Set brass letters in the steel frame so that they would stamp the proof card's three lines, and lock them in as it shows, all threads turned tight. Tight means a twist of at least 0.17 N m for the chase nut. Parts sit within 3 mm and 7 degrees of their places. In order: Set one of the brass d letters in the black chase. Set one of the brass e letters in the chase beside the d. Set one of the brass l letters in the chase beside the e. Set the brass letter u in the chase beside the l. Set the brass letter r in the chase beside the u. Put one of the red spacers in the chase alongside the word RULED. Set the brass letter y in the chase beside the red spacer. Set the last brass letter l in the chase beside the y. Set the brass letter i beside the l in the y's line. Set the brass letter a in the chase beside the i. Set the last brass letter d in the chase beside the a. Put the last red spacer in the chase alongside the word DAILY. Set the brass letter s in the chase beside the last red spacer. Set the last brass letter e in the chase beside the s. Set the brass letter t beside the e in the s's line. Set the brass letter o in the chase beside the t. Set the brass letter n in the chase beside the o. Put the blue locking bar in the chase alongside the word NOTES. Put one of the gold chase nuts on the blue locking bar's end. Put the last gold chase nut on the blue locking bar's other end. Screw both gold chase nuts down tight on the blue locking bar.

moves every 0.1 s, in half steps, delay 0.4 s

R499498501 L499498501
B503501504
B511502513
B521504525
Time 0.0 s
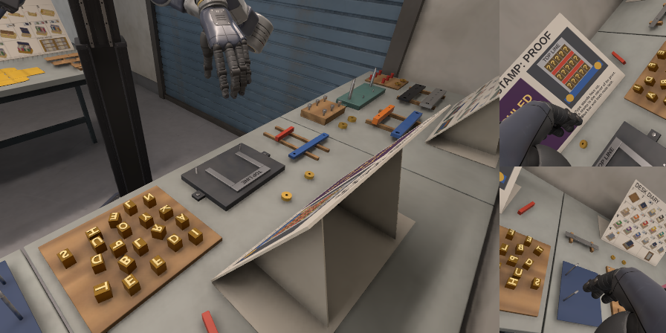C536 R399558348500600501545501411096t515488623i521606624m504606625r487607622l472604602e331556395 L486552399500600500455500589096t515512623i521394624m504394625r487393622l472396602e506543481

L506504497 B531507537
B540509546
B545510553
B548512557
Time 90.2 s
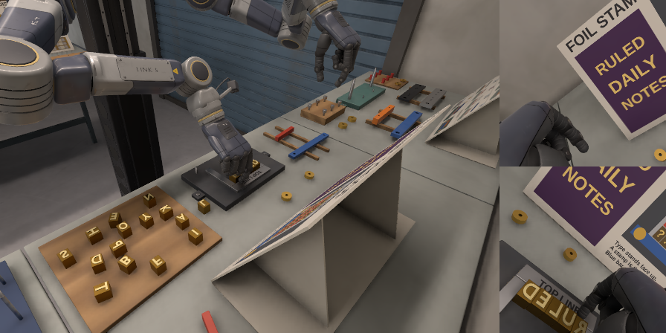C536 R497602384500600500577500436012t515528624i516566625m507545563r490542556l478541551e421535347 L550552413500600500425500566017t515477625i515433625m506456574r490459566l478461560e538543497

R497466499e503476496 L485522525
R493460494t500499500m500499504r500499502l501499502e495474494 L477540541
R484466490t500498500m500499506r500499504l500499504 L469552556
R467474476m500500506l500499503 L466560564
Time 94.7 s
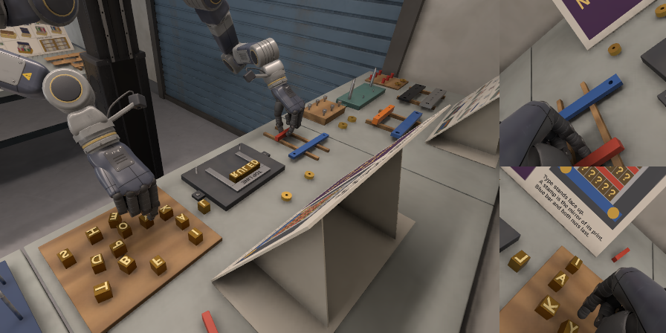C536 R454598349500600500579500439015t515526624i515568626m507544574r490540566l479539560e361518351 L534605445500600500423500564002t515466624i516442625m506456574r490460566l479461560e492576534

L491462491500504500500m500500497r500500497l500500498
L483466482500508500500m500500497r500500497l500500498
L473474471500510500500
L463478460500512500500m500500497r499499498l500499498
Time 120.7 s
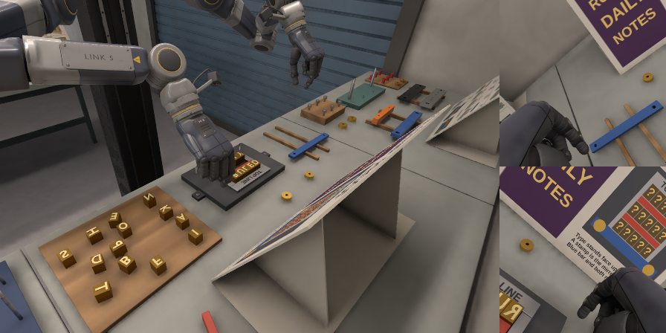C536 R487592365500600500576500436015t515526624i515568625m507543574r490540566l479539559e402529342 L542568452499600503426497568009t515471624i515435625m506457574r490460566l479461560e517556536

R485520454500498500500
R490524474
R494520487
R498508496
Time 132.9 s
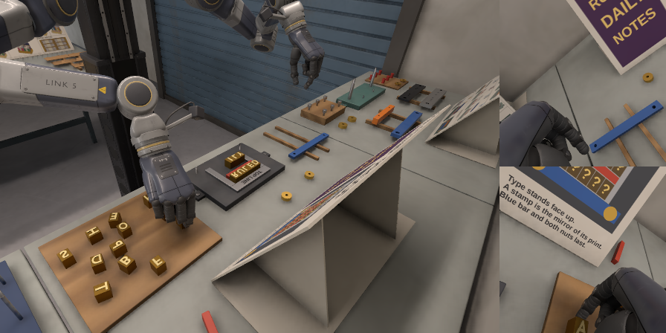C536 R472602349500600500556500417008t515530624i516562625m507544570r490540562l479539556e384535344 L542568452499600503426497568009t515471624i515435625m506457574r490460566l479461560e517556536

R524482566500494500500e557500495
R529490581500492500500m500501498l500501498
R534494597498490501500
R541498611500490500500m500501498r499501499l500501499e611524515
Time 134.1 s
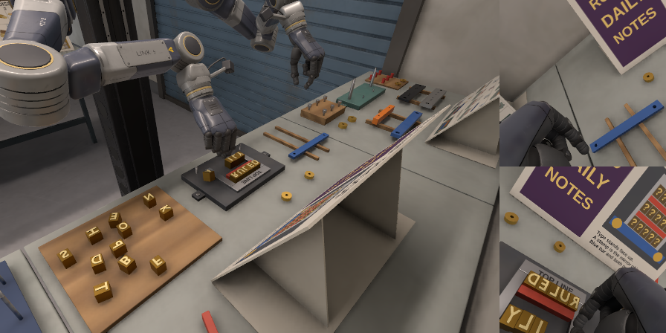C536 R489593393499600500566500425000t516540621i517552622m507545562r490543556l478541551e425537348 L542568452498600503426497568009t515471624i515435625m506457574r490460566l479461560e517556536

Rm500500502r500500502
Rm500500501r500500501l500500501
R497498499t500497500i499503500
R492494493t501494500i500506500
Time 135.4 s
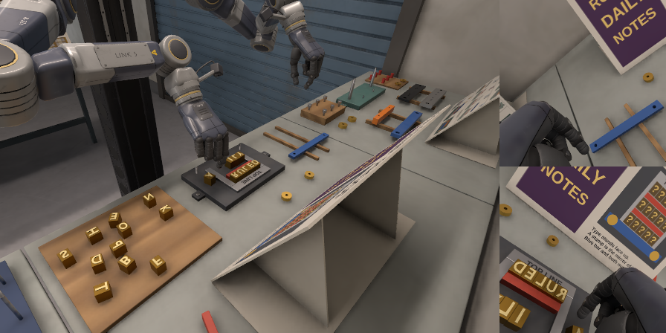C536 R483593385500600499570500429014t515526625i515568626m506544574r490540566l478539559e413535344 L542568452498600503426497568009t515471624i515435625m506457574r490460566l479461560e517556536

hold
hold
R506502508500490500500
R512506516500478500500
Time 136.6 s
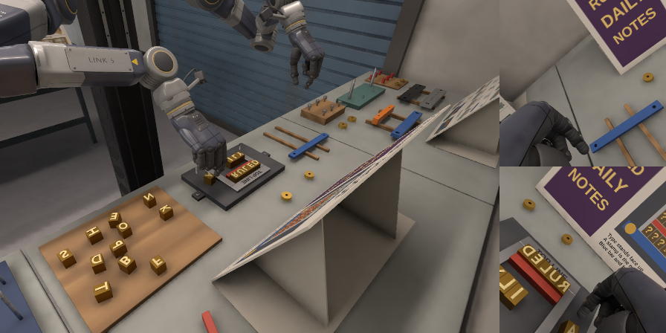C536 R483596382499600500585500447015t515526625i515568626m506544574r490540566l478539559e404532342 L542568452499600503426497568009t515471624i515435625m506457574r490460566l479461560e517556536

R498520501
hold
hold
R496500502
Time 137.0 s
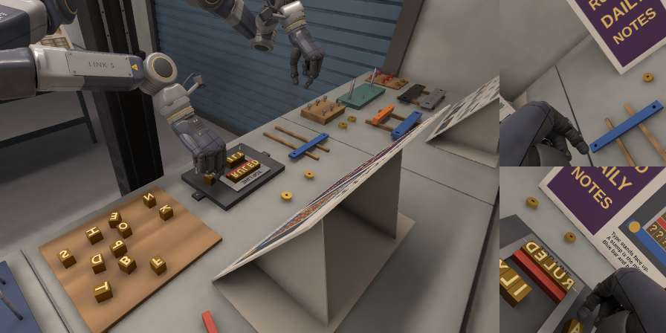C536 R483600382500600500585500448015t515526625i515568626m506544574r490540566l478539559e403532342 L542568452499600503426497568009t515471624i515435625m506457574r490460566l479461560e517556536

hold
Rt500505500i500496500
Ri500495500
Rt500503500i500498500
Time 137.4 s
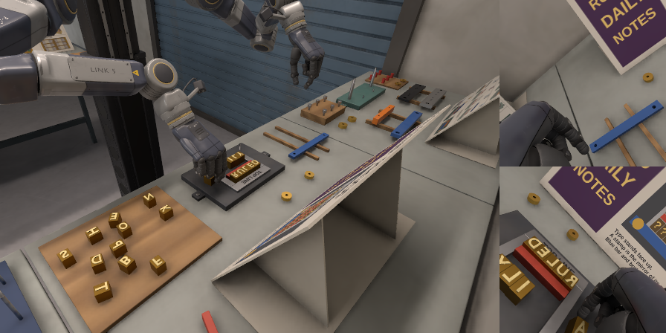C536 R483602382501600500585500448015t515526625i515568626m506544574r490540566l478539559e403534343 L542568452499600503426497568009t515471624i515435625m506457574r490460566l479461560e517556536

Rt500506498i500494498m500500499r500500499l501500499
Rt501511497i501489497m500500497r500500497l501500497
Rt501515496i502486496
R498494501m500500497r500500497l501500497
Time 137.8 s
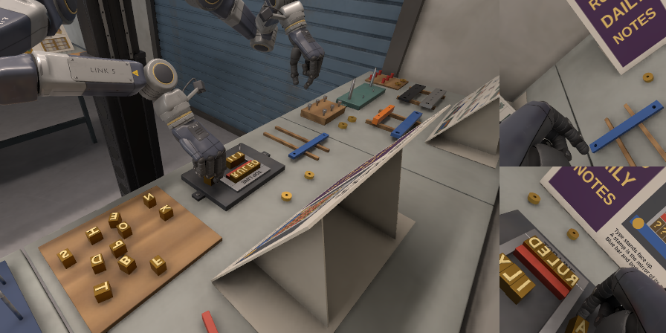C536 R482602382500600500585500448010t515530625i515565626m506543574r490540566l478539559e403534343 L542568452499600503426497568009t515471624i515435625m506457574r490460566l479461560e517556536

R498478501i502487496m500500497r500500497l500500498
R498462501m500500497l500500498
R503458505500504500500m500500497r500500497l500500498
R506462513500508500500e529484500
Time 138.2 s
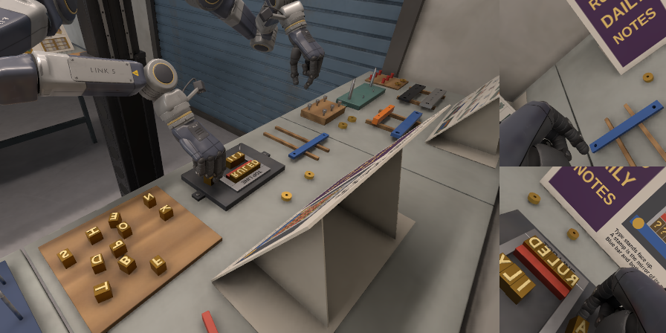C536 R482602383500600500585500448007t515531624i515563625m506544572r490540563l479539557e403534343 L542568452499600503426497568009t515471624i515435625m506457574r490460566l479461560e517556536

R514474525500510500500t501513496i502488496m500500497r500501497l500501498e546494505
R520484533500512500500t501512496m500500497l500501498e561508513
R523494540500516500500m500500497e574518521
R523502544500518500500t501513496i502487496m500501497r500501499l500501499
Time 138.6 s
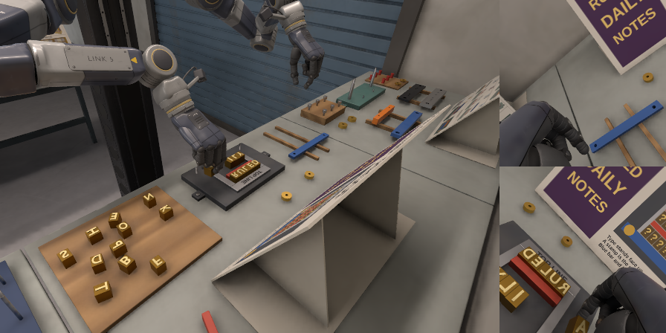C536 R483595383500600500584500446007t515532624i515563625m507544568r490540560l479540554e404532342 L542568452499600503426497568009t515471624i515435625m506457574r490460566l479461560e517556536

R520510537500514500500l500501499
R512516525498508501500t501514496r500501499
R505510511500504500500r499501499
R499502503
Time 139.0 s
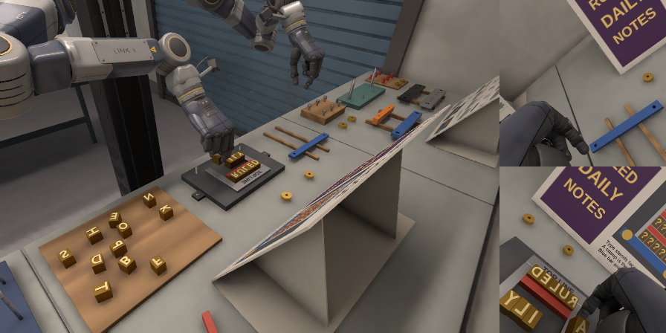C536 R488592391501600500578500437007t515532624i515563625m507544564r490541558l478541552e416533344 L542568452499600503426497568009t515471624i515435625m506457574r490460566l479461560e517556536

hold
R496500502499500498500
R498500501
hold
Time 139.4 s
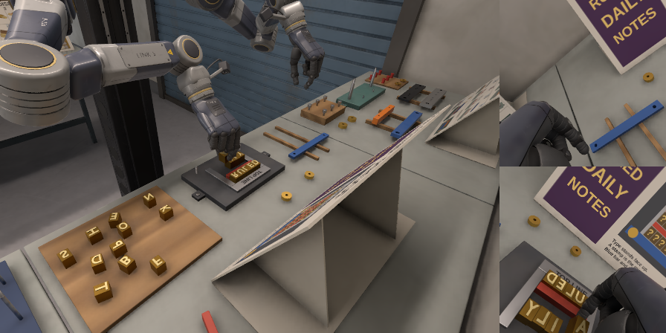C536 R490594395500600500574500433008t515532624i515563625m507545563r490542556l478542551e425537349 L542568452499600503426497568009t515471624i515435625m506457574r490460566l479461560e517556536

hold
hold
R498510501501502502500
R499522503
R497528504
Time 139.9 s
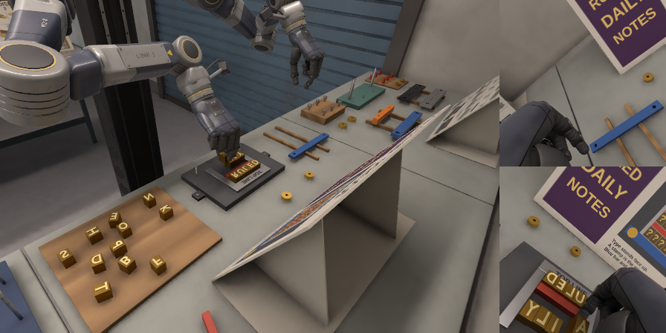C536 R490595395501600500574499433008t515532624i515563625m507545563r490542556l478542551e425537349 L542568452499600503426497568009t515471624i515435625m506457574r490460566l479461560e517556536

R497526504e502508504
R498518501e504502503
R500512500
R499506503
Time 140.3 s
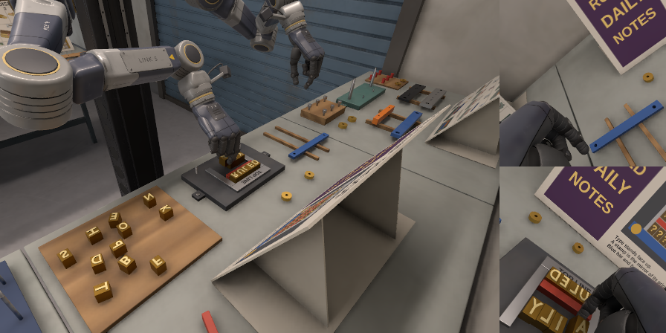C536 R490598396500600500574500432008t515532624i515563625m507545563r490542556l478542551e426539349 L542568452499600503426497568009t515471624i515435625m506457574r490460566l479461560e517556536

R500500504
hold
hold
Rt502510497i502490497r500501499
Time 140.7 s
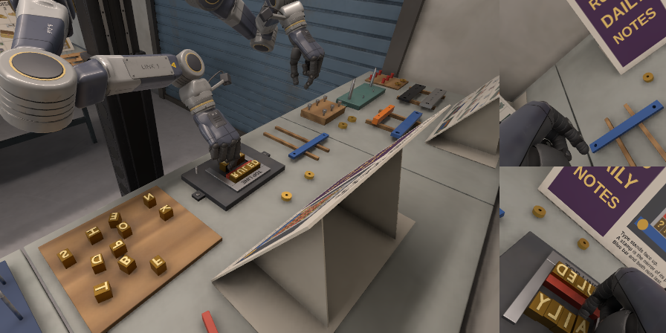C536 R491602396500600500574500432008t515532624i515563625m507545563r490542556l478542551e426540350 L542568452499600503426497568009t515471624i515435625m506457574r490460566l479461560e517556536

Rt501504499i501497499r500501500
Rt500499500i500501500r500499500
Rt500498500i500502500r500499500
Rt500497500i500503500
hold
R498500501t500497500i500501500m500500501r500500501
Rm500499505r500499504l500499501
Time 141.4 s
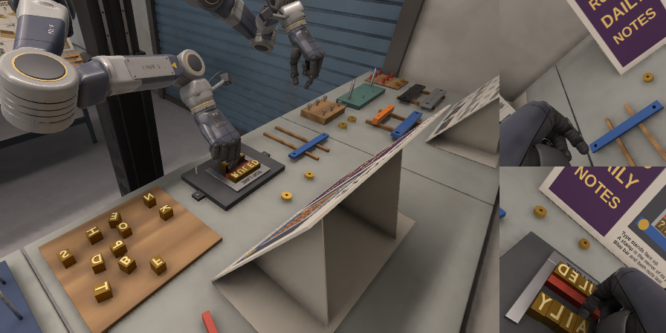C536 R491602396500600500574500432009t515531624i516565625m507545563r490542556l478542551e426540350 L542568452499600503426497568009t515471624i515435625m506457574r490460566l479461560e517556536

Rm500500506l501498505
Rm500500506r500499507l500499504e486532507
R498498501m499500506e471564514
Rt501499500m500499504r500500504l501498503e466576522
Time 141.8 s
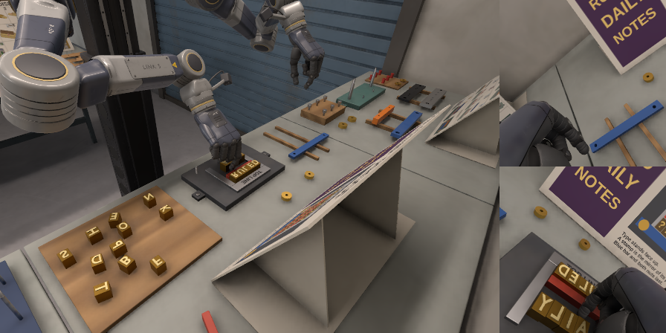C536 R491602397500600500574500432014t514528624i516567625m507545563r490541556l478542551e426540350 L542568452499600503426497568009t515471624i515435625m506457574r490460566l479461560e517556536

Rm500499503r500500502l501499503e467576529
R499498498i499500500m500500502e468572535
Rr500500501l500500502e469570539
Re470566545
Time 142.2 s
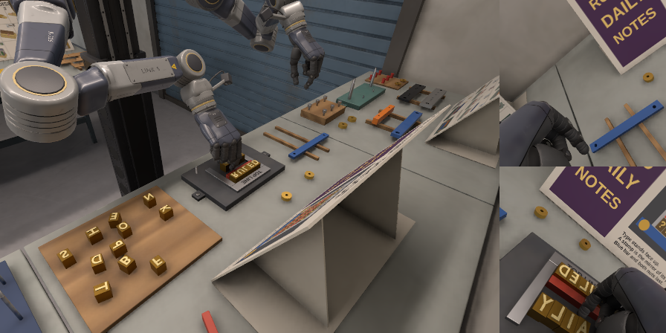C536 R491602397500600500574501432014t514526624i516567625m507544571r490540563l478540555e424547352 L542568452498600503426497568009t515471624i515435625m506457574r490460566l479461560e517556536

Rl500500501e473562550
R498498501e476558553
R498498501499502498500e478556557
R498492501e487542548
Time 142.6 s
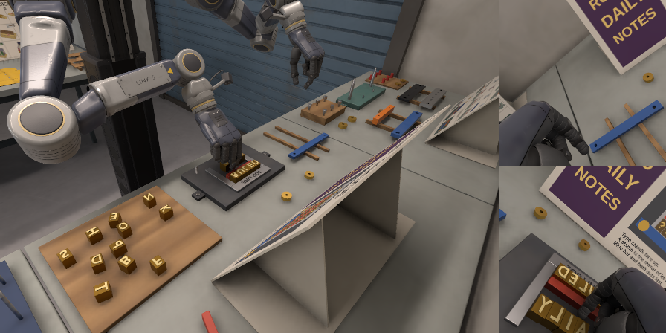C536 R491602396499600501574501432015t515526624i515567625m506543574r490540566l479539559e416563359 L542568452499600503426497568009t515471624i515435625m506457574r490460566l479461560e517556536

R497472499e505514520
R493458494500492500500
R484458479500478500500
R471468461499462498500
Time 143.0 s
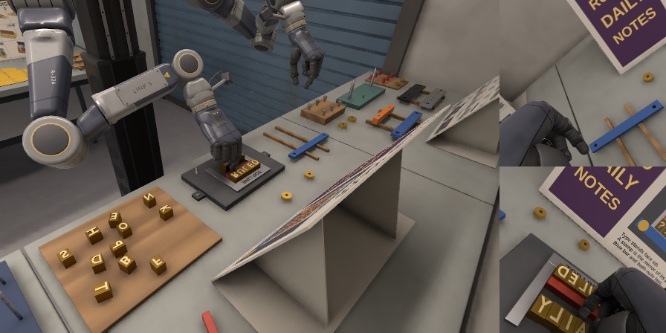C536 R491602397499600501573501432015t515526624i515568625m506544574r490540566l478539559e411576371 L542568452498600503426497568009t515471624i515435625m506457574r490460566l479461560e517556536

R458480443499448498500e399496483
R450490435500438500500e382488484
R448496432500428500500
R446500428498418501500
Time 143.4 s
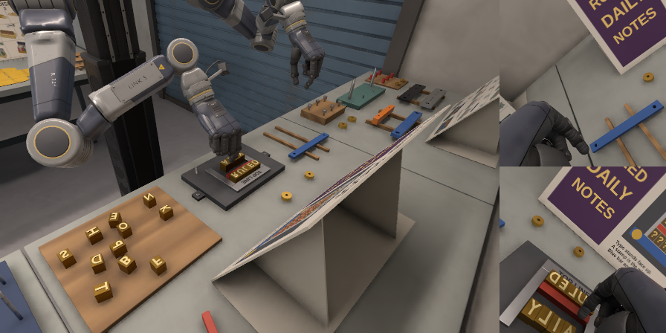C536 R490595395499600501578501438015t515526624i515568625m506544574r490540566l478539559e410577371 L542568452498600503426497568009t515471624i515435625m506457574r490460566l479461560e517556536

R448502427498416501500
R451500428500416500500e449448471
R452500430500414500500
R450500431501410502500
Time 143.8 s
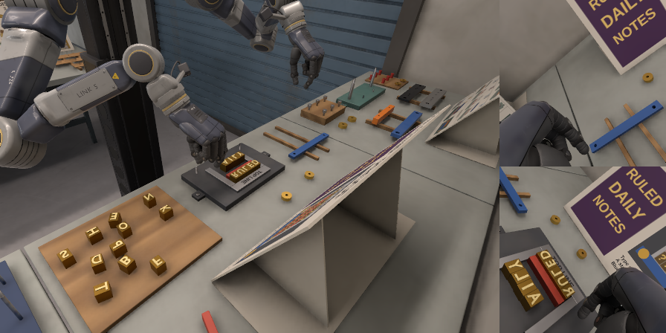C536 R480592381499600500598501479015t515526624i515568625m506544574r490540566l478539559e386573367 L542568452499600503426497568009t515471624i515435625m506457574r490460566l479461560e517556536

R449498429501408502500
R449498429500406500500
R449500429500406500500
R447502430501406502500e556438454
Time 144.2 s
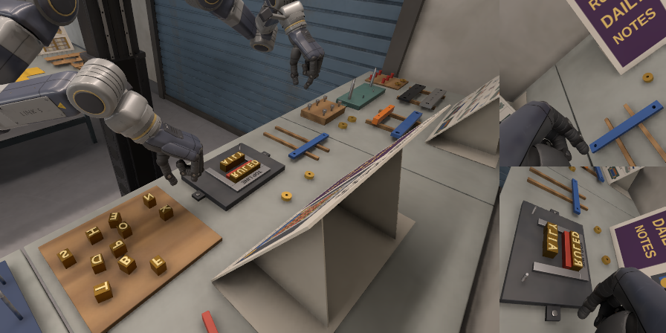C536 R469592366499600499591501541015t515526624i515568625m506544574r490540566l478539559e373562360 L542568452499600503426497568009t515471624i515435625m506457574r490460566l479461560e517556536

R446502426499406503500e555416452
R441502422499406503500e554398455
R442506423499414503500e554398464
R449512429499428503500e548426480
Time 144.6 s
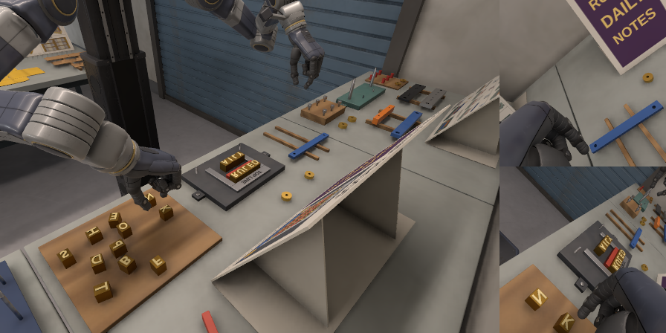C536 R459592350500600499544500590015t515526624i515568625m506544574r490540566l478539559e380552352 L542568452499600503426497568009t515471624i515435625m506457574r490460566l479461560e517556536

R460518443498444501500e539470493
R473526466498462501500e528498498
R484524485499478503500
R494512496
